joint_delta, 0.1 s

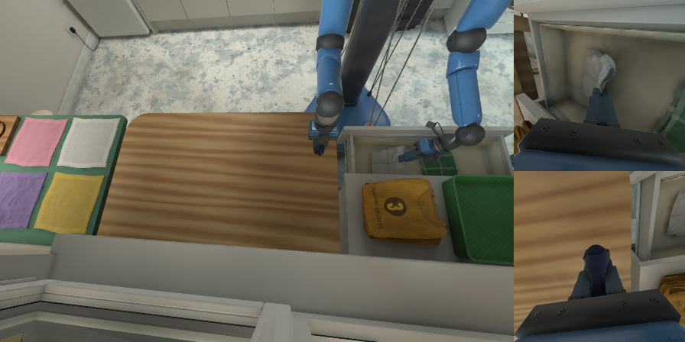R joints 4 5 106 1 -104 -4, 490 -240 217, 13 0 -99, 0 100 0, 22. L joints 3 6 74 35 -79 -11, 478 111 81, 7 -55 -83, 5 83 -55, 3. Torso joints 673. Base. Camera 863 -350 1028, -31 -14 -94, -8 99 -12

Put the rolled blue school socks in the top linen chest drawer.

R483497503499500517498 L531513454525506452497
